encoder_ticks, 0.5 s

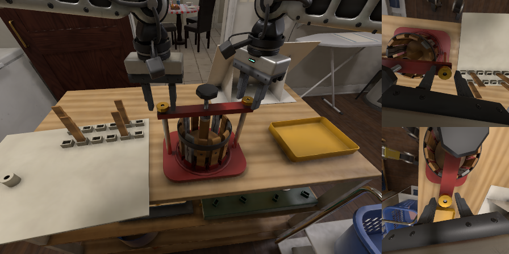R joints 109 26 -101 84 -73 90 -69, 489 -108 221, 0 0 -100, 82 58 0, 45. L joints 121 29 -113 98 -64 80 65, 441 111 222, 0 0 -100, -7 100 0, 45. Torso joints 476. Base. Head 5 44. Camera 122 8 463, 71 7 -70, 10 -100 0
3287,2345,900,3000,1220,3070,1258,45,3424,2379,757,3158,1318,2960,2784,45,476,0,0,2048,2110,2550

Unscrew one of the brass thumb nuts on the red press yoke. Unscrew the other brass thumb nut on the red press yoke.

3342,2334,821,2999,1278,3022,1949,45,3366,2397,836,3158,1268,3013,2097,45,475,0,0,2048,2112,2550
